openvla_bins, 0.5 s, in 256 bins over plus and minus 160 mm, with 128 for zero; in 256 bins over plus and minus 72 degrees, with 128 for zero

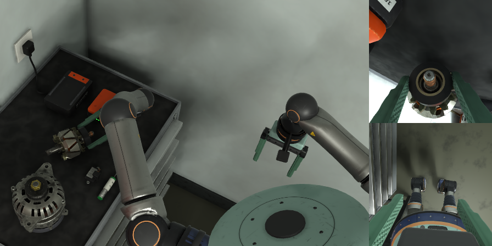R 222 102 1296, -12 58 80, 89 42 -17, 80. L -306 40 1635, -80 48 36, 47 87 -13, 61. Camera 1418, 12 -58 -80

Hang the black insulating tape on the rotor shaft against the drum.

128 128 128 128 128 128 255 127 128 128 151 117 140 162
